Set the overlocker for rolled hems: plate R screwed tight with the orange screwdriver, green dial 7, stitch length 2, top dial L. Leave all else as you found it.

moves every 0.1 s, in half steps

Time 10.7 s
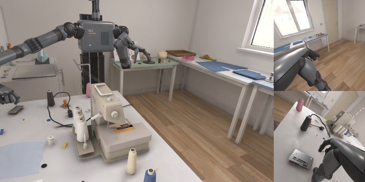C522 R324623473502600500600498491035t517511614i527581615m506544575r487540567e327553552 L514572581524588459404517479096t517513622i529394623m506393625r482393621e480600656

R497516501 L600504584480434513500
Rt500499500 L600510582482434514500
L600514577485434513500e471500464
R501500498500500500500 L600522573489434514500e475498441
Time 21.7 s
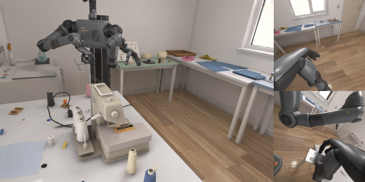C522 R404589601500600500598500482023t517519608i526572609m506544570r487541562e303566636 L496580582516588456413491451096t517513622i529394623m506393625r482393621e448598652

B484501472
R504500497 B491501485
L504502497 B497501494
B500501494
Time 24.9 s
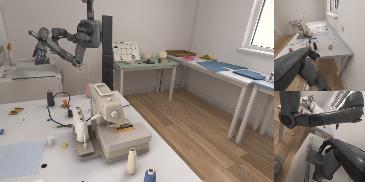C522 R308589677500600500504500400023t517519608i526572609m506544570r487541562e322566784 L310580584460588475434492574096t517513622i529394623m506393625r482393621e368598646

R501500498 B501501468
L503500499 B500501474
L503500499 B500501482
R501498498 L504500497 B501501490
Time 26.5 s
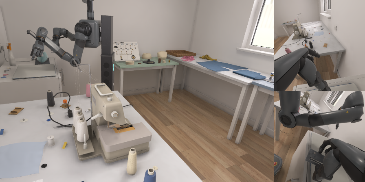C522 R307589683500600500497500400023t517519608i526572609m506544570r487541562e329566790 L302580590459588478439491579071t517513622i529395624m506456579r487460573e364598649

Lm500501495r500501493
Lt500499500i500504501r500499495
L490500497502514501500t500493502i499512502e510504480
L477502493504532502500t500488502i498516501e517504466
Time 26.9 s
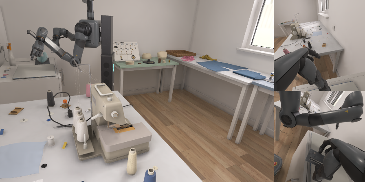C522 R306589683500600500497500400023t517519608i526572609m506544570r487541562e329566790 L300580590457588481445491583063t517509623i528403625m506456575r487460567e364599648

L464504487504550502500t500486501i499513500e518504467
L455506487501562503500i499511500e518504471
L453506491497568501500i499512500e524504469
L457508493494570499500i499512500e539502443
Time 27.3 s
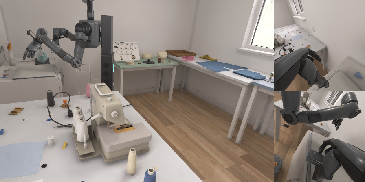C522 R307589683500600500497500400023t517519608i526572609m506544570r487541562e329566790 L290582589453588502487491599042t517496625i527420625m506456575r487459567e368599640

L461512494488568497500t500497498i499511500e559498415
L466516497484568497500t500492500i500505500e562494419
L473522500480568495500t500488500i500504500e549494455
L478524500477566493500t500489500
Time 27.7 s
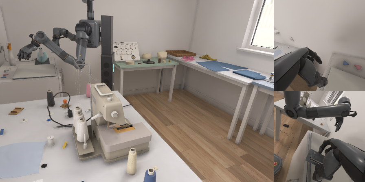C522 R307589683500600500497500400023t517519608i526572609m506544570r487541562e329566790 L284586588461591512536503593029t517487624i526428625m506456575r487459567e379599626

L482528500473564491500t500490500
L487530498469564490500t500499500i500504499
L494534495468562489500t501486498i499517496m500500498r500500498
L499536493467560486500t500498500i500499500m500501500r500501500
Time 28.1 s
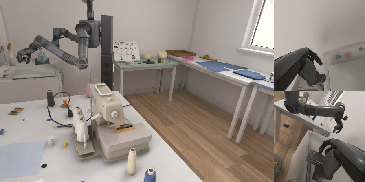C522 R307589683500600500497500400023t517519608i526572609m506544570r487541562e329566790 L282593588474596506574516565013t518477623i525438623m506456574r487459566e388596617

L504538491467560486500t499498500
L508540488467558486500m500500501r500500501
L512542484466558483500
L516542481465558481500
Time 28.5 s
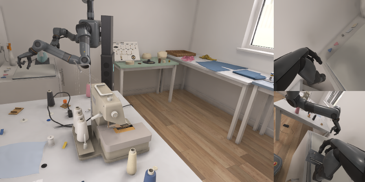C522 R307589683500600500497500400023t517519608i526572609m506544570r487541562e329566790 L284601584485598489596517523019t517478623i526429625m506456575r487460567e397589607

L522544477466556479500
L526544475466556479500
L530542470468556478500
L534540466469556476500
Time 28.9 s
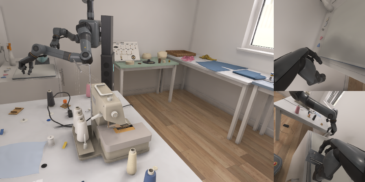C522 R307589683500600500497500400023t517519608i526572609m506544570r487541562e329566790 L290611578493595469598501479019t516478623i526429625m506456575r487460567e404578595

L539538461471556473500
L542536460472556471500
L546534456473556469500
L551532454475556468500
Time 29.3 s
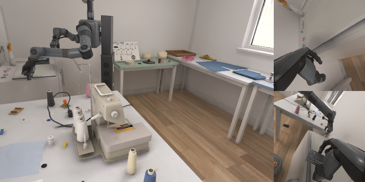C522 R307589683500600500497500400023t517519608i526572609m506544570r487541562e329566790 L299618568496587452578473444019t516478623i526429625m506456575r487460567e406564585

L556528449479556465500
L562524446481556462500
L565520445483556461500
L570516443487554458500
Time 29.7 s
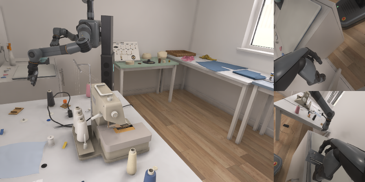C522 R307589683500600500497500400023t517519608i526572609m506544570r487541562e329566790 L313623556497581441539447425019t516478623i526429625m506456575r487460567e405550579

L575508441490552455500
L582500442494550453500
L589492441498548450500
L594486439501546447500
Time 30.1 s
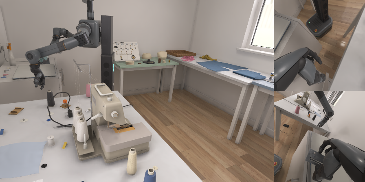C522 R307589683500600500497500400023t517519608i526572609m506544570r487541562e329566790 L331623543503579438489439422019t516478623i526429625m506456575r487460567e403539575

L602474440505542444500
L607462445506536441500
L609450453509530440500
L612438461511522441500
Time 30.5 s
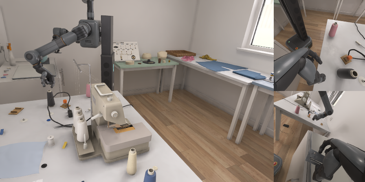C522 R307589683500600500497500400023t517519608i526572609m506544570r487541562e329566790 L355614532520578441446458427019t516478623i526429625m506456575r487460567e400529574

L611430467508514442500
L609430473505510443500
L590456466503506457500
L565492458501502474500
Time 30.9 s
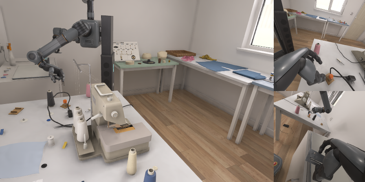C522 R307589683500600500497500400023t517519608i526572609m506544570r487541562e329566790 L376603525542570442431483430019t516478623i526429625m506456575r487460567e401522574

L537506465e484496497
L512504484498498495500
hold
hold
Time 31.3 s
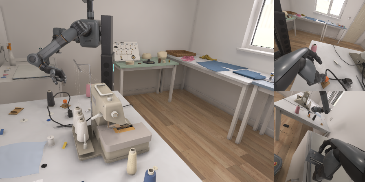C522 R306589683500600500497500400023t517519608i526572609m506544570r487541562e329565790 L379604522545568442431485429019t516478623i526429625m506456575r487460567e399522574

hold
hold
L505518498
L508536497
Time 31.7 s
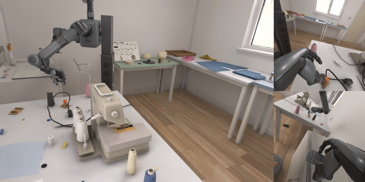C522 R307589683500600500497500400023t517519608i526572609m506544570r487541562e329565790 L380606522545568442431485429019t516478623i526429625m506456575r487460567e398523574

L511548496
L512554494
L513556495
L512554493
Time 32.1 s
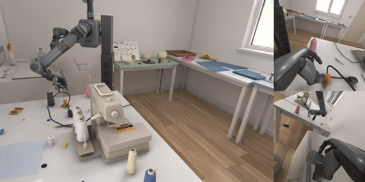C522 R307589683500600500497500400023t517519608i526572609m506544570r487541562e329565790 L382616521545568442431485429019t516478623i526429625m506456575r487460567e397531574

L511546487
L509536482
L509526482
L508520484
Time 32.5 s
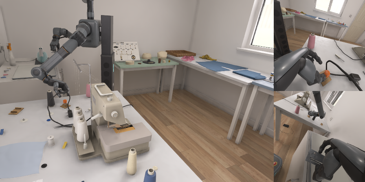C522 R307589683500600500497500400023t517519608i526572609m506544570r487541562e329565790 L384625517545568442431485429019t516478623i526429625m506456575r487460567e396539574

L505512489
hold
hold
hold
hold
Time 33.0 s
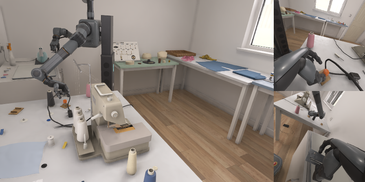C522 R307589683500600500497500400023t517519608i526572609m506544570r487541562e329565790 L385626516545568442431485429019t516478623i526429625m506456575r487460567e396541575

L501506494t501498500i500502500
L502512487500498500500t501495499i500504499r500500499
L504516487t501484497i499514497m500500497r500500497
L504516487t500498500i500502500m500500499r500500499
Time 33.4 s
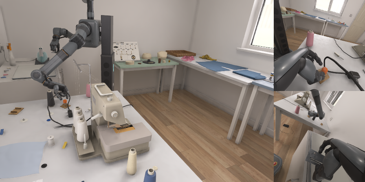C522 R307589683500600500497500400023t517519608i526572609m506544570r487541562e329565790 L385629513546568443432485428006t517469622i525437623m506456573r487460565e395544575

L506514487t500490498i499509498m500500498r500500499
L507512490t500508502i501493502m500500502r500500502
L509512491t500507501
L506510492
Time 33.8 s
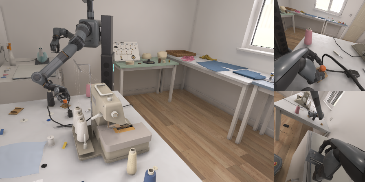C522 R307589683500600500497500400023t517519608i526572609m506544570r487541562e329565790 L387632511545568443432485428014t517474623i525432625m506456575r487460567e393547576

L504508495i500498500
hold
hold
hold
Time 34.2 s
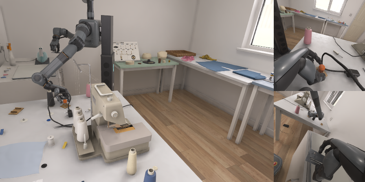C522 R307589683500600500497500400023t517519608i526572609m506544570r487541562e329565790 L387632511545568442432485429016t517476623i525431625m506456575r487460567e393548576

hold
hold
hold
hold
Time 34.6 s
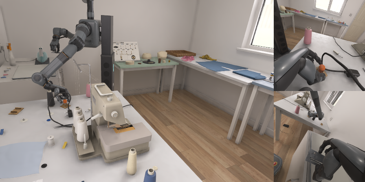C522 R307589683500600500497500400023t517519608i526572609m506544570r487541562e329565790 L387632511545568442432485429016t517476623i525431625m506456575r487460567e393548576

hold
hold
Lt500496500i500503500
Lt500495500i500504500
Li500504500
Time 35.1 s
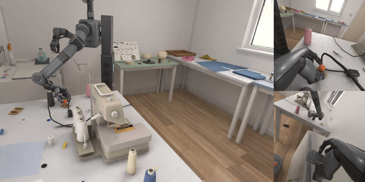C522 R307589683500600500497500400023t517519608i526572609m506544570r487541562e329565790 L387632511545568442432485429011t517473623i525434625m506456575r487460567e393548576

Lt500496500i500504500
Lt500497500i500504500
Lt500499500i500502500
Lt500497499i500504499m500500499r500500499
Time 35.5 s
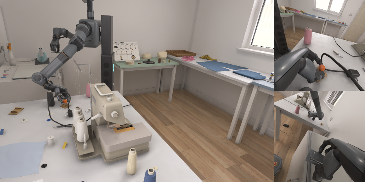C522 R307589683500600500497500400023t517519608i526572609m506544570r487541562e329565790 L387632511545568442432485429008t517471624i525436625m506456575r487460567e393548576

Lt500492498i499508497m500500497r500500497
Lt501488497i499512496
Lm500500497r500500497
Lt502488497m500500497r500500497
Lm500500497r500500497
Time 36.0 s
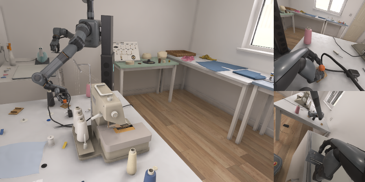C522 R307589683500600500497500400023t517519608i526572609m506544570r487541562e329565790 L387632511545568442432485429006t516470623i525438624m506456571r487460563e393548576

L500500500m500500497r500500497
Li499511496m500500497r500500497
hold
Lm500500497r500499497
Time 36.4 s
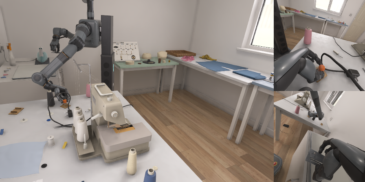C522 R307589683500600500497500400023t517519608i526572609m506544570r487541562e329565790 L387632511545568442432485429006t516470623i525438624m506456567r487460559e393548576

L500498500
L500492500t503488497m500500497
L500484500m500499498r500499499
L500480500
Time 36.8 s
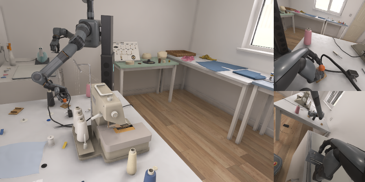C522 R307589683500600500497500400023t517519608i526572609m506544570r487541562e329565790 L387630511545568442432485429006t516470623i525438624m506455564r487458557e393547576

L498480504
L493482514
L485484526
L481484531
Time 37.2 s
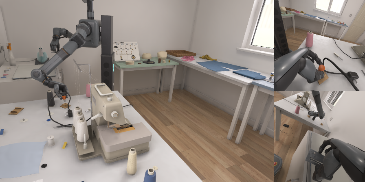C522 R307589683500600500497500400023t517519608i526572609m506544570r487541562e329565790 L385627514545568442431485429006t516470623i525438624m506455564r486458556e395542575

L482482533500498500500
L482468533
L484454532
L487450531
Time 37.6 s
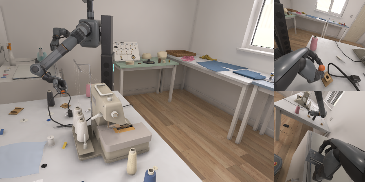C522 R307589683500600500497500400023t517519608i526572609m506544570r487541562e329565790 L381619521545568442432485428006t516470623i525438624m506455564r486458556e397535574

L490458526
L493476514
Lt504488496r500499500
hold
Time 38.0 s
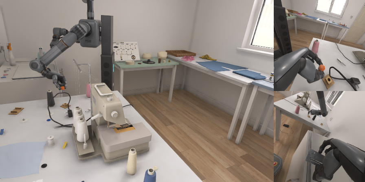C522 R307589683500600500497500400023t517519608i526572609m506544570r487541562e329565790 L380615524546568443432485428006t516469623i525438624m506455564r486457556e397529574

hold
hold
L495476524
L488452552497496501500
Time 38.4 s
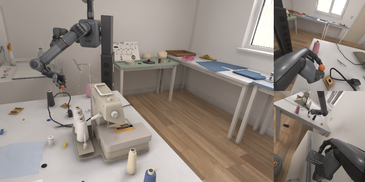C522 R307589683500600500497500400023t517519608i526572609m506544570r487541562e329565790 L379612527546568443432485428006t517469623i525438624m506455564r486457556e398527574

L476444582494476504500
L466450599488456507500
L460464601483442507500e514506502
L462482593482436505500e500508500
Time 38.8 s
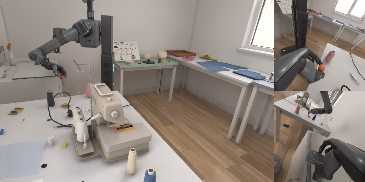C522 R307589683500600500497500400023t517519608i526572609m506544570r487541562e329565790 L373602548559565453460474412006t517469623i525438624m506455564r486457556e402522575

L459492594484432501500
L457494595486430498500
L455496598486430491500
L451498601488430488500
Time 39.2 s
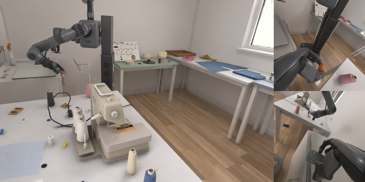C522 R307589683500600500497500400023t517519608i526572609m506544570r487541562e329566790 L365601566576560477499465406006t517469623i525438624m506455564r486457556e400525574

L449500602490432484500e478502496
L447498601493432479500e479502497
Rt500504499i500496498 L442496601494432475500e478508496
L441494600496434471500
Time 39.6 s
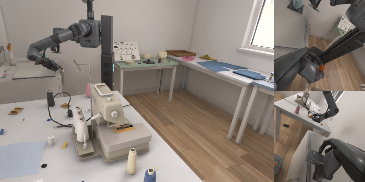C522 R307589683500600500497500400022t517519608i526572609m506544570r487541562e329566790 L353600592587545519540454421006t517469623i525438624m506455564r486457556e395526573

L438492601498436468500
L439490599499438466500
L438488597502440463500
L439486595506440461500
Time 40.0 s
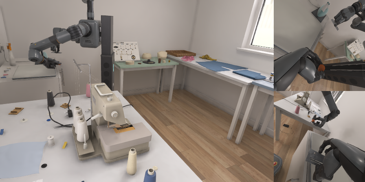C522 R307589683500600500497500400022t517519608i526572609m506544570r487541562e329566790 L339597614580522556556441442006t517469623i525438624m506455564r486457556e392529573

L439484590507444457500
L440482587509446453500e505538503
L441478585513448451500e519558507
L446476580514452449500e525570512
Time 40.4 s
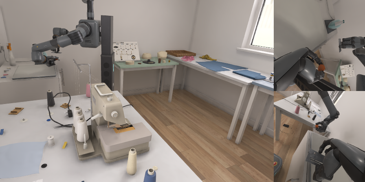C522 R306589683500600500497500400022t517519608i526572609m506544570r487541562e329566790 L326592633556492583552426458006t517469623i525438624m506455564r486457556e393537574

L449474578516456448500e523570516
L452474572519460447500e521560517
L456472568523462444500e524560520
L463472562523466442500e524556523
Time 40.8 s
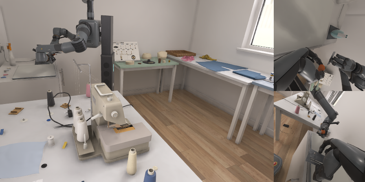C522 R306589683500600500497500400022t517519608i526572609m506544570r487541562e329566790 L315585648522464590531415458006t517469623i525438624m506455564r486457556e397551577

L474474558524470441500e527554526
L481478553526474442500e530552530
L491484542524480450500e525534521
L496488531519488460500e519522516
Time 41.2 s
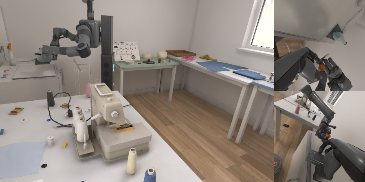C522 R307589683500600500497500400022t517519608i526572609m506544570r487541562e329566790 L311580658489445583505416446006t517469623i525438624m506455564r486457556e403560582

L499494515510494478500e515518514
Rt501505499i500495499m500500499 L500498504e510514511
Le505508507
Rt501506498i499494498m500500498r500500498
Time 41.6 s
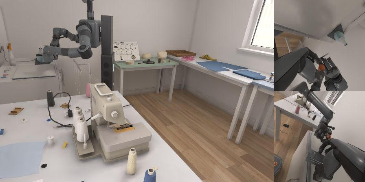C522 R307589683500600500497500400022t517519608i526572609m506544569r487541562e329566790 L310579659484444581501418443006t517469623i525438624m506455564r486457556e405563585

hold
Rt501508498i499492497m500500498r500501498
hold
Rt501509498i499491497m500501498r500501498
hold
